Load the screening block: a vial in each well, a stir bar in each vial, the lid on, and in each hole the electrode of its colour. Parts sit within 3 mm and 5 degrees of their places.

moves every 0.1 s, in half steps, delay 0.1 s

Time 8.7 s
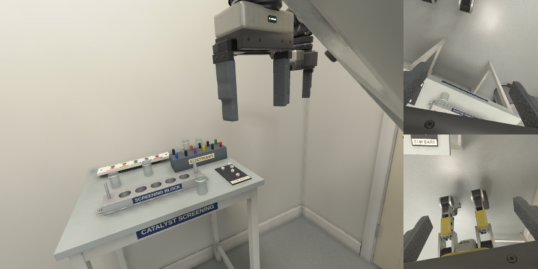C515 R568515379500600500580500560110e639473385 L521508314500600500420500439110e494471249

hold
B503500504
B511500515
B522501530
B532501544
R496502501 L496502501 B540502555
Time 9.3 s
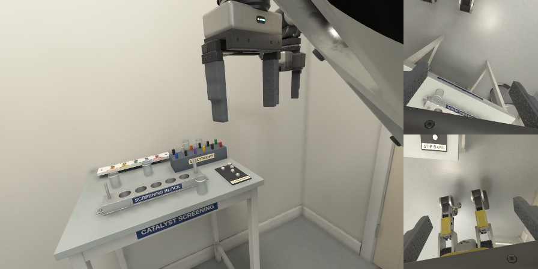C515 R558515382500600500576500565110e631473391 L515508313500600500425500434110e493471248

B545503564
R496500499 L499500498 B549503569
B550503570
L500500500 B548503567
B544503562
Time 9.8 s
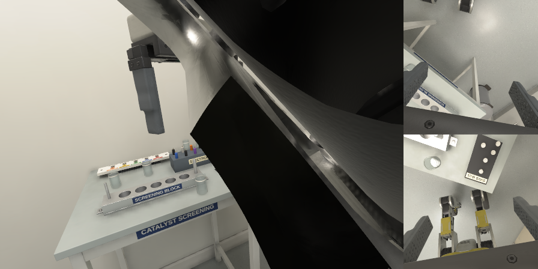C515 R516515387500600500557500582110e586473413 L492508309500600500444500417110e487471240

B539502554
B531501543
B521501530
R504498501 B510501515
R506498502 L502498501 B502500501
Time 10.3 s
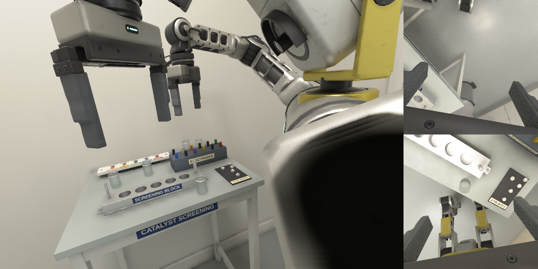C515 R488515384500600500542500591110e549473422 L477508304500600500458500409110e484471234

B499500491
R502500501 L501500502 B499500484
B500500477
R500500500 B500500469
L501500502 B500500462
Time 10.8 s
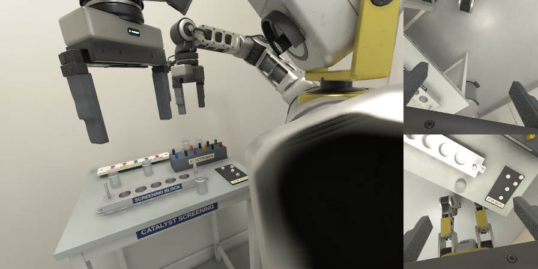C515 R492515387500600500547500588110e553473423 L477508308500600500453500412110e481471237

B501500455
B501500449
B500500443
B500500438
R502500501 B500500433
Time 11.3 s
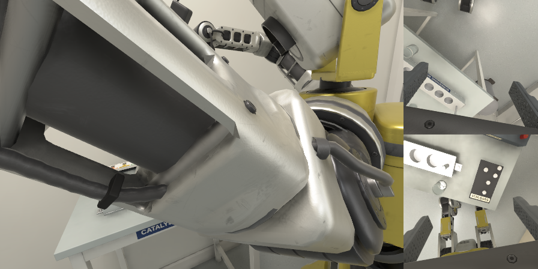C515 R508515400500600500563500577110e573473423 L477508325500600500437500422110e468471254

B500500429
B500500425
B501500422
B501500421
L499500502 B500500420
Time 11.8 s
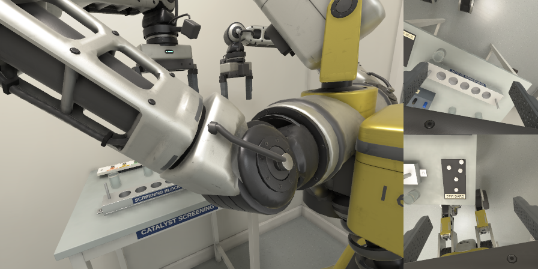C515 R534515412500600500583500556110e602473416 L484508349500600500417500444110e455471282

B500500419
B500500419
B500500420
B500500422
B500500425
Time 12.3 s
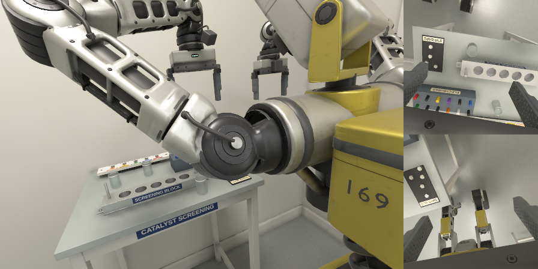C515 R566515416500600500596500528110e632473399 L498508372500600500404500472110e450471318

B500500429
B500500432
B500500436
B500500442
B501500448
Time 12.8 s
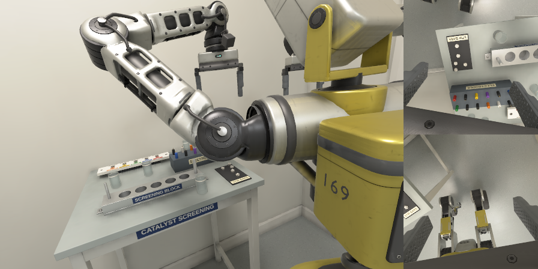C515 R592515411500600500600500501110e652473377 L515508387500600500400500498110e455471348

B501500454
L498500499 B500500460
B500500467
R498500499 B500500475
B500500483
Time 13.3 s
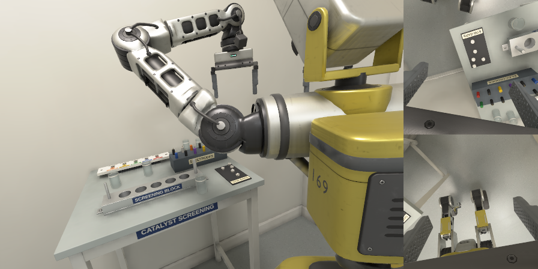C515 R607515405500600500599500486110e661473361 L527508393500600500401500514110e462471366

R498500501 B500500490
hold
hold
L484512521502496501460
L470526544502490501460
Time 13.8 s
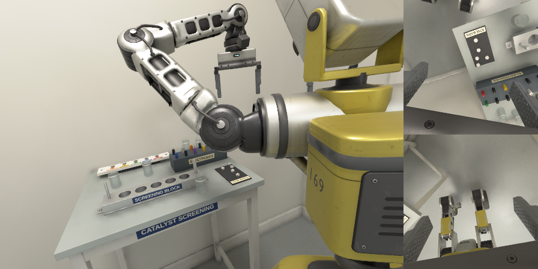C515 R609515405500600500599500483110e662473357 L529508395500600500401500516108e463471369

L457538561502486499460
L450542571504482499500
L447544575506480500500e478532504
L446546577506480500500e481528503
L446546577506478500500
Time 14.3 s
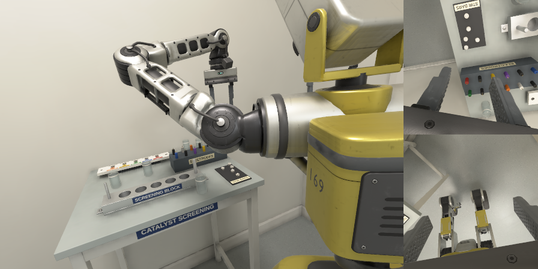C515 R609515405500600500599500483110e662473357 L516519413500600504400500500053e457479372

L446546577506478502500
L446546577508478502500
L446544577508476502500
L444544576508476502500
L446546577508476502500
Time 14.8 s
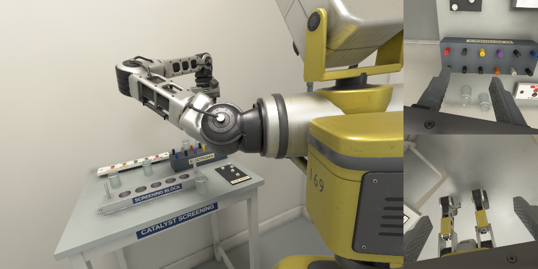C515 R609515405500600500599500483110e662473357 L501532434498600509402500479053e454487375

L446546577508476502500e503528526
L446544577508476502500e506534531
L446544577506476502500e512528532
L448544577506478502500e520518534
L448544577507480504500
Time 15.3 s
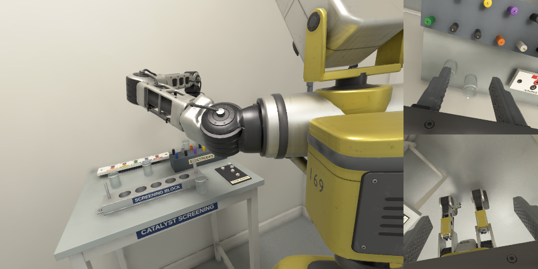C515 R609515405500600500599500483110e662473357 L485545455494599513410500457053e456494383

L446546577507480504500
L448546577506480502500
L452548572506482502500
L467548551505488503500
L484544527504492501500
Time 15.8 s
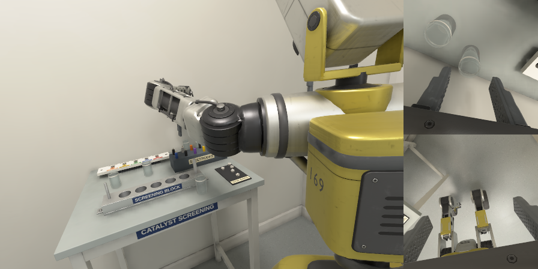C515 R609515405500600500599500483110e662473357 L471559475488598516419500441053e465501394

L497524512
hold
hold
L502500501
L500502500
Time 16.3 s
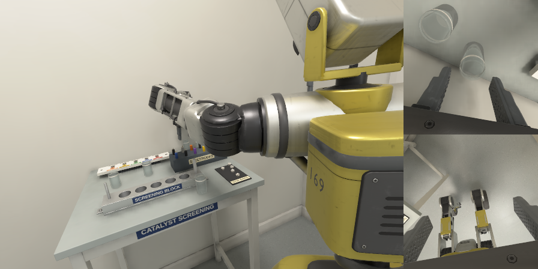C515 R609515405500600500599500483110e662473357 L470563477488598517420500439053e468504397

L500512500
L500522500
L500530500
L501534498
L500530500
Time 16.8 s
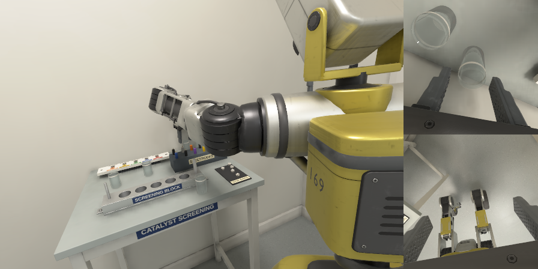C515 R609515405500600500599500483110e662473357 L470569477488598517420500439053e467506397

L500524500
hold
L500502500
L500500500
hold
L500500500500500500475
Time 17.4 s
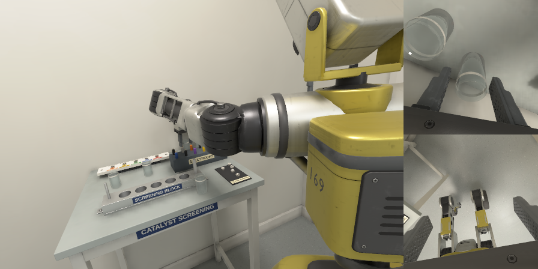C515 R609515405500600500599500483110e662473357 L470573477488598517420500439053e467508397

hold
hold
hold
L500496500500500500492
L500476500500498500500
L500450500500494500500
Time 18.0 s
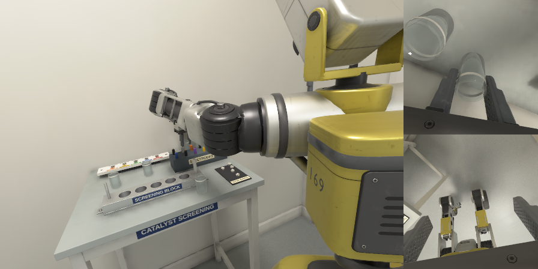C515 R609515405500600500599500483110e662473357 L470572477488598517420500439035e467508397

L500420494500488500500
L496406482500484500500
L491420450500482500500
L486444415498480499500
L480466397498478499500
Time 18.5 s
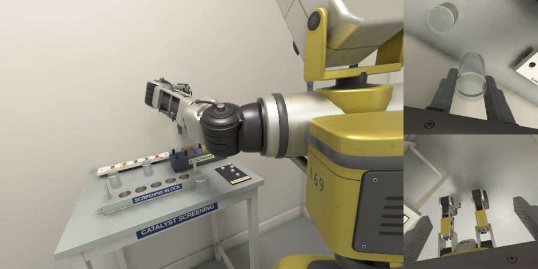C515 R609515405500600500599500483110e662473357 L469553472486598515428501430035e464499392

L480482391498476499500
L480494389498476501500
L481500387498476501500
L481502387498476499500
L481500387500476500500
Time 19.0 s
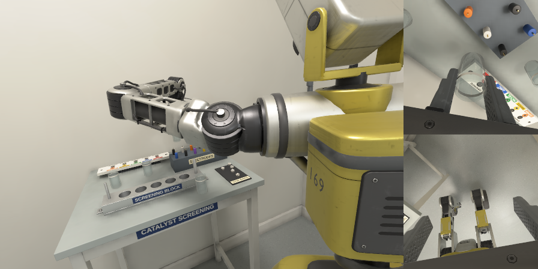C515 R609515405500600500599500483110e662473358 L463547442482598512445500416035e445503370

L479502387498476499500
L481502393498478499500
L487502426498484499500
L493502459498490499500
R502500501 L497504472
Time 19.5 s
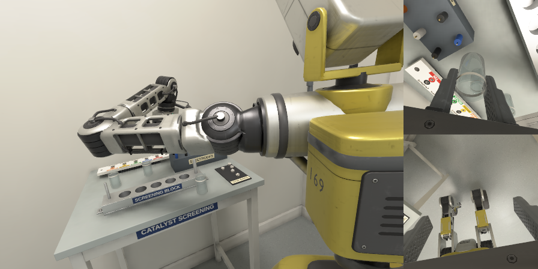C515 R609515404500600500599500483110e662473358 L458547415481598509463501407035e436520352

L495502474498496499500e495508480
Re500496500 L495500474500494500500e497496474
L495502474500494500500e494494476
L495502474e497498479
L496500476499496502500e497502479
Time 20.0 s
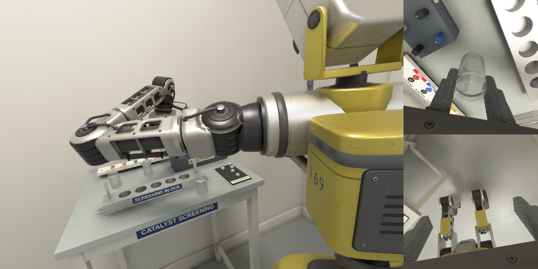C515 R609515405500600500599500483110e662473357 L457548407481598507468500405035e435522345

L494502461500492500500e497502464
L488510428500486500500e499508427
L482522404498482499500e505508398
L482540404498480499500e514496379
L487552424500484500500e523482392
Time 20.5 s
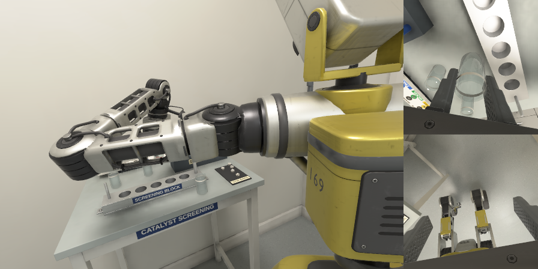C515 R609515405500600500599500483110e662473357 L454551391480598505478500403035e435524329

L494550461500490500500e518476432
L499538489e509478473
L500520500500498500500e503488490
hold
hold
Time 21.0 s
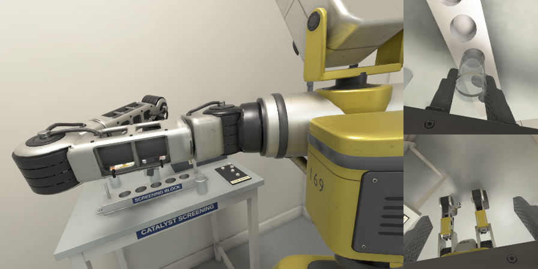C515 R609515405500600500599500483110e662473357 L452562381479598503486500401035e439519313

hold
L498506499
L499512498
L499516498
L500522500
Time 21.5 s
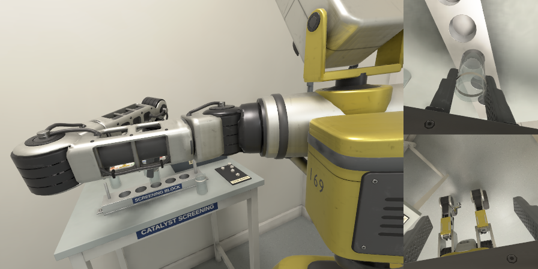C515 R609515405500600500599500483110e662473357 L452563381479598503486500401035e439519312

L500528500
L500532500
L500528500
L501520498
L501510498
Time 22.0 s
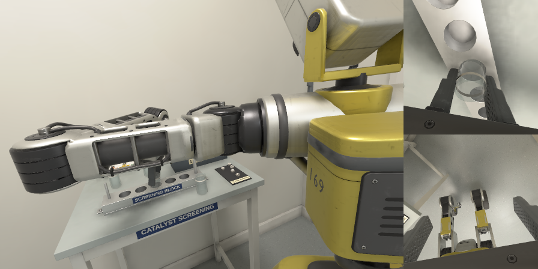C515 R609515405500600500599500483110e662473357 L452571381479598503486500401035e439518311

L500502500
hold
hold
L500502500500500500518
hold
hold
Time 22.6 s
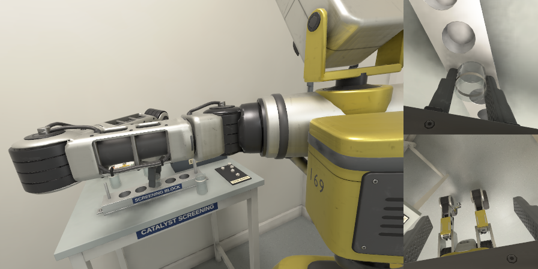C515 R609515405500600500599500483110e662473357 L452572381479598503487500401051e440518311

hold
L499486502
L499460502e498510506
L495444511499500498500e496506515
L485442531498500491500e489490532
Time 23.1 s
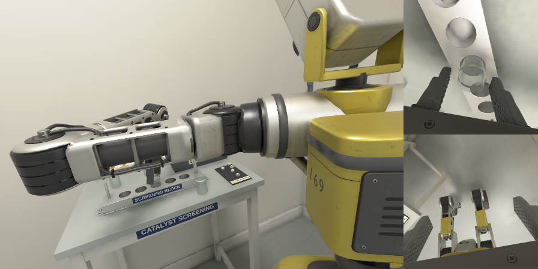C515 R609515405500600500599500483110e662473357 L452566381479598503486500401053e439518311

L473458555499500489500e486480552
L461482574499500487500e484490568
L456498586497500487500
L455502589497500487500
L455502589499500487500
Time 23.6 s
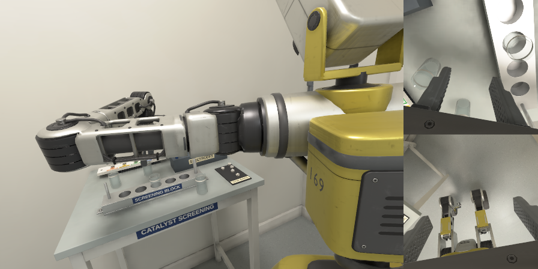C515 R609515404500600500599500483110e662473357 L443559400491600501487500401053e436516327

L455500589501500490500
L464512571500500492500
L479530540499500496500
L490532514501500498500
L497516503
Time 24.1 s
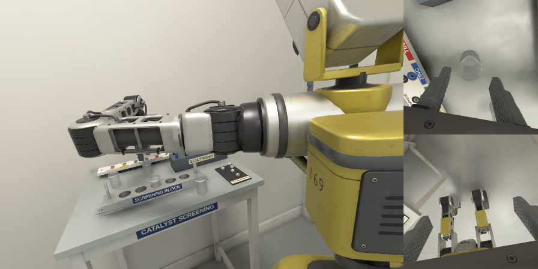C515 R609515405500600500599500483110e662473357 L434563417500600499487499401053e435518346

L498504499
hold
hold
L500512500
L501522498
L501530498
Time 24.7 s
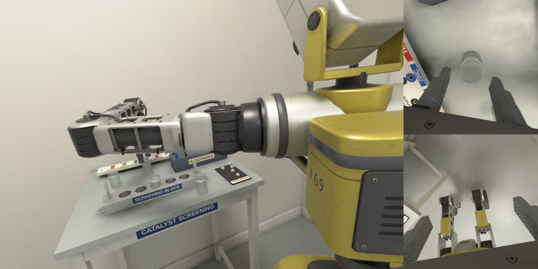C515 R609515405500600500599500483110e662473357 L434565417500600500487500401053e435518346

L500534500
L500532500
L500522500
L500512500
hold
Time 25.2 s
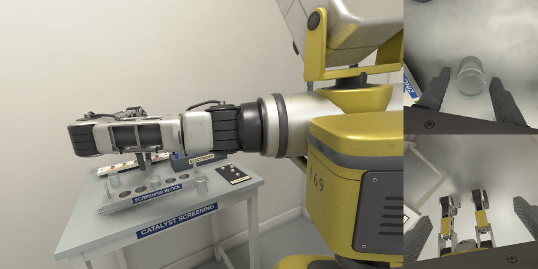C515 R609515405500600500599500483110e662473357 L434573417500600500487500401053e435517345

hold
hold
L502500501500500500475
hold
L500500500
hold
